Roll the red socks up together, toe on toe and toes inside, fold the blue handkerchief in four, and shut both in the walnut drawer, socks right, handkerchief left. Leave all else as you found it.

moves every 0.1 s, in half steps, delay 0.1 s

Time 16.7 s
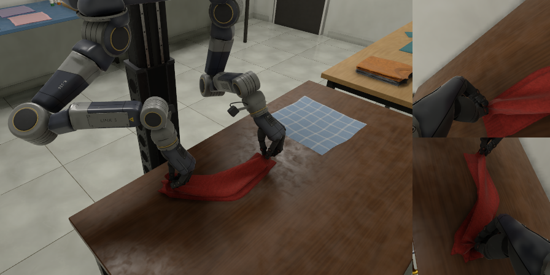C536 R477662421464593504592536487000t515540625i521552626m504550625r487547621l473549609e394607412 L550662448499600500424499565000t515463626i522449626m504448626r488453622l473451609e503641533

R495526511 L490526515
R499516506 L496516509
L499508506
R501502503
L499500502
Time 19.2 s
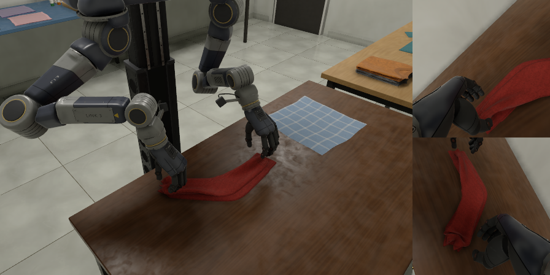C536 R472655410470595506591530473028t515525624i521568625m504568625r488569622l472571609e387604416 L540657449500600501442499582051t515487625i521420626m504420626r488420622l472418609e499639535

R471472402491536487500 L441486479500560500500
R473472403490536484500e476494526 L443486480500560500500
R472472405490534484500 L442486482500560500500
R471472407492534485500 L445486481502560501500
R472474409491534487500 L443486480502560501500
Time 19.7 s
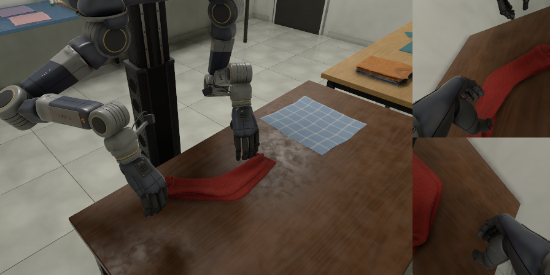C536 R464648383486599505580515442028t515525624i521569625m504568625r488569622l472571609e379602424 L524653443502600502496498600051t515487625i521421626m504420626r487420622l472418609e510642532

R477480423492530489500 L443490480500562500500
R483486443494522490500 L443496480500562500500e589492460
R488490464494514493500 L442502482502560501500
R493494477495510496500 L442506482501560503500
R495498482497508496500 L441508481501562503500
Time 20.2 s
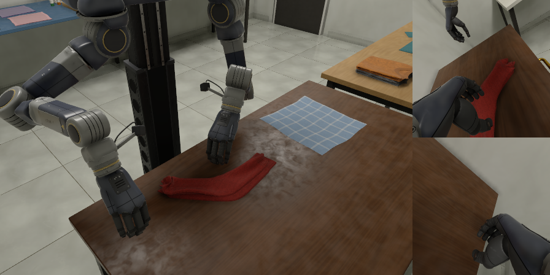C536 R460644366496600502567504426028t515525624i521569625m504568625r488569622l472571609e379604426 L509652437504600502552496586051t515487625i521421626m504420626r487420622l472418609e534641522

R494500484497506496500 L441508479499562502500
R494500484496506498500 L441508479500562500500
R494500484498506499500e500496496 L441508479502560501500
R495498487499506497500 L441510479501560503500
R496498489499506497500 L441512479501560503500
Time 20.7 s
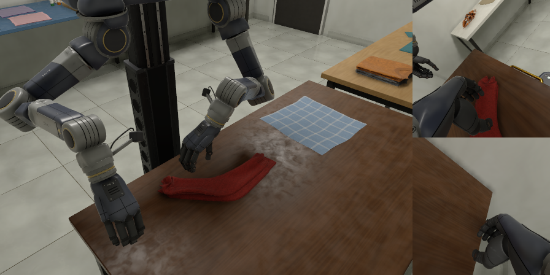C536 R458644361498600501562502422028t515525624i521569625m504568625r488569622l472571609e379605426 L493654431505600502590495542051t515487625i521421626m504420626r487420622l472418609e548633503

R497498492 L443516480499560502500
R498498495498502499500 L447522481500558500500
L456522486500546500500
L469516490499532502500
L484510497499518502500
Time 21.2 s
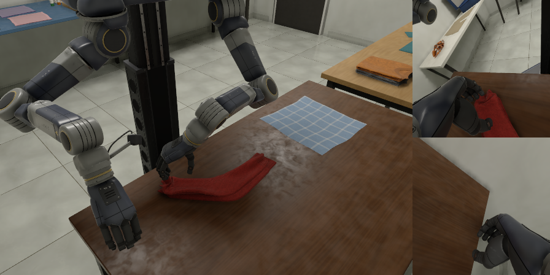C536 R457644359500600500560500420028t515525624i521569625m504568625r488569622l472571609e379605426 L479660425505600500600495493051t515487625i521421626m504420626r487420622l472418609e546623482

L495504502
hold
L501498503500500500500
hold
hold
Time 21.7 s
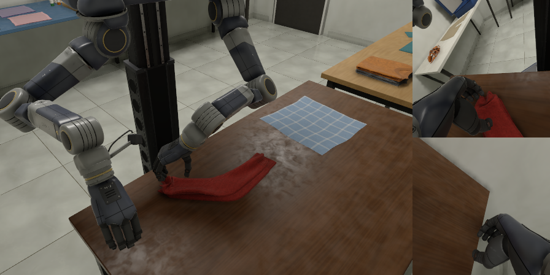C536 R458644359500600500560500420028t515525624i521569625m504568625r488569622l472571609e379605426 L477661425504600500599496488051t515487625i521421626m504420626r487420622l472418609e544621480

L499508502t500494500i500506500m500506500r500505500l500505500
L499518502
L501528503i500506500m500506500r500505500l500505500
L501534503t500495500i500507500m500506500r500505500l500505500
L501536503t500496500i500507500m500506500r500505500l500505500
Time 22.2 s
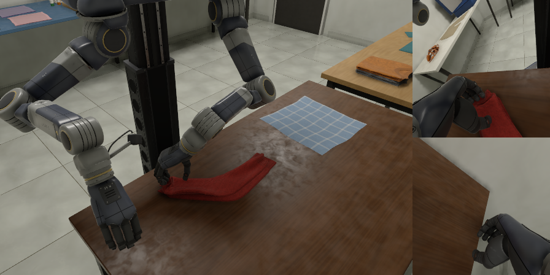C536 R458644359500600500560500420028t515525624i521569625m504568625r488569622l472571609e379605426 L477665425504600500599496488040t515481625i521427626m504426626r487425622l472423609e544622480

L500534500t500496500i500507500m500506500r500505500l500505500
L499522502t500495500i500507500m500506500r500505500l500505500
L501510503t500495500i500507500m500505500r500505500l500505500
L504510502t500495500i500506500m500505500r500505500l501505500
Lt500494500i500507500m500505500r500505500l501505500
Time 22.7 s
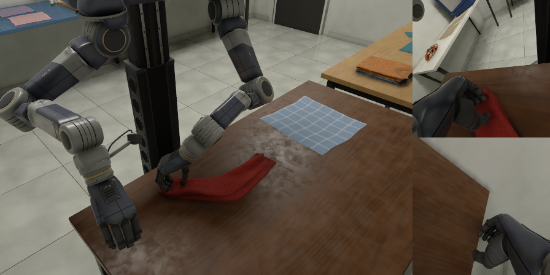C536 R457644359500600500560500420028t515525624i521569625m504568625r488569622l472571609e379605426 L476670425504600500599497487023t515475625i521438626m504436625r488433622l472432609e542624481

L506510501499500497500t500494499i500507499m500505500r500505500l500505500
Lt500494499i500507499m500504500r500505500l500505500
L505510503t500494500i499506500m500504501r500506500l500505500
Lm500504501r500506500l500505500
Lt500495500i500499500m500504501r500506500l500505500
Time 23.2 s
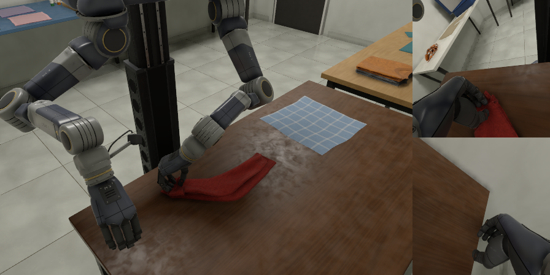C536 R458644359500600500560500420028t515525624i521569625m504568625r488569622l472571609e380605426 L476670425504600500599496487007t515467625i521447626m504443625r487441622l472439609e542624481

Lt500494499m500505500r500506500l500505500
Lt500493500m500505500r500506500l500505500
Lm500505500r500506500l500505500
Lt500494499m500505500r500505499l500506500
Lt500492499
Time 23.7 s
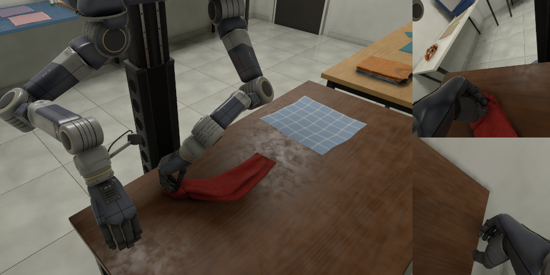C536 R458644359500600500560500420028t515525624i521569625m504568625r488569622l472571609e380605426 L477670424504600499599496487000t515461625i521447625m504451625r487451622l472448609e542624481

Lm500500501
L505506503502500501500t500493499m500499500r500501500
L508490502502500510500t501494498i500502500m500502500e511500505
L513472502503500521500t501491497i499505499m500504499e516502512
L522456501504500537500t501489495i499507497m501505498
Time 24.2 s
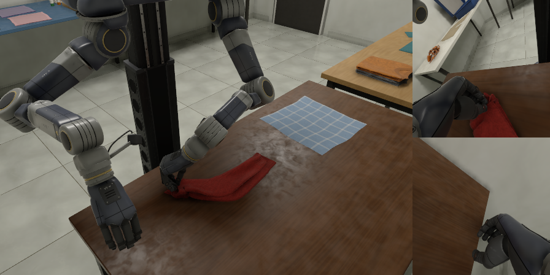C536 R458644359500600500560500420028t515525624i521569625m504568625r488569622l472571609e380605426 L477669424499600500599501487000t515456625i521446626m504451626r487453621l472451609e543624482

L533452500506500547500t501488495i499507497
L547464498506500554500m501504498
L557484496507500556500t501489496
L562510494507500550500
L558530494505500540500t501492497i500505498m500499498r500496500l500496500
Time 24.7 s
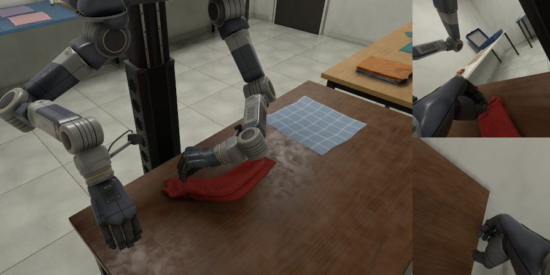C536 R458644359500600500560500420028t515525624i521569625m504568625r488569622l472571609e379605426 L487660423454589506588546489000t515456624i521447625m504452626r487453621l472451609e546627488

L544534496502500528500t501493497
L527526499502500514500t500494498i500504499m500499499
L512514503500500504500t500497499i499503499
L505504504500500500500
L501500503t500497499i500503499
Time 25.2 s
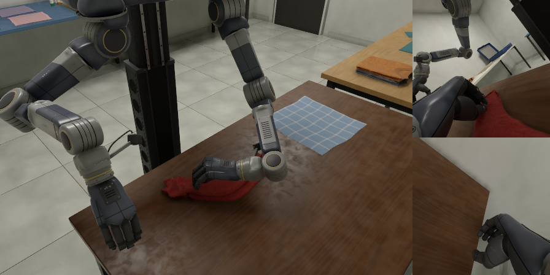C536 R458644359500600500560500420028t515525624i521569625m504568625r488569622l472571609e379605426 L495666422439579508578562490000t515456624i521446626m504450625r487449621l472447609e545625486

Lt500497499
hold
L504498502499500493500t500502500i500499500m500497501r500496500l500497500
L508496502498500486500t500510500i500493500m500493500r500492500l501494500
L511494501498500477500t499515500i500489501m500488501r500488500l501491500
